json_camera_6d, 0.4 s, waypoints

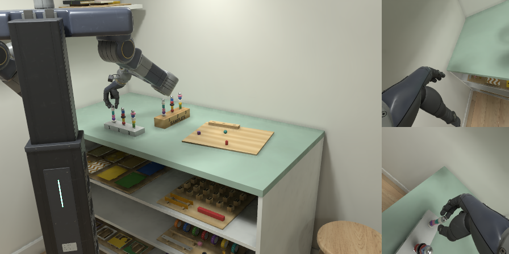R -393 -107 1871, 4 93 36, -87 -15 47, 21, tips 15 29 124, 24 65 125, 6 65 125, -10 41 65, -21 39 58. L -712 -169 1704, 2 93 36, 17 35 -92, 96, tips 15 12 123, 21 -106 124, 4 -106 125, -13 -107 122, -28 -104 102. Base. Camera 683, -2 -93 -36
{"right": {"position": [-0.393, -0.107, 1.871], "rotation": [-0.494, 0.336, -0.802, -0.868, -0.148, 0.473], "gripper": 0.021, "thumb": [0.015, 0.029, 0.124], "index": [0.024, 0.065, 0.125], "middle": [0.006, 0.065, 0.125], "ring": [-0.010, 0.041, 0.065], "little": [-0.021, 0.039, 0.058]}, "left": {"position": [-0.712, -0.169, 1.704], "rotation": [0.985, -0.081, 0.153, 0.172, 0.348, -0.922], "gripper": 0.096, "thumb": [0.015, 0.012, 0.123], "index": [0.021, -0.106, 0.124], "middle": [0.004, -0.106, 0.125], "ring": [-0.013, -0.107, 0.122], "little": [-0.028, -0.104, 0.102]}, "base": [0.000, 0.000, 0.000]}

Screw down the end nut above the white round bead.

{"right": {"position": [-0.394, -0.108, 1.873], "rotation": [0.258, 0.345, -0.903, -0.966, 0.119, -0.230], "gripper": 0.012, "thumb": [0.015, 0.034, 0.124], "index": [0.024, 0.061, 0.125], "middle": [0.006, 0.060, 0.125], "ring": [-0.010, 0.040, 0.066], "little": [-0.021, 0.039, 0.059]}, "left": {"position": [-0.713, -0.169, 1.704], "rotation": [0.985, -0.082, 0.153, 0.172, 0.347, -0.922], "gripper": 0.096, "thumb": [0.015, 0.012, 0.123], "index": [0.021, -0.106, 0.124], "middle": [0.004, -0.106, 0.125], "ring": [-0.013, -0.107, 0.122], "little": [-0.028, -0.104, 0.102]}, "base": [0.000, 0.000, 0.000]}
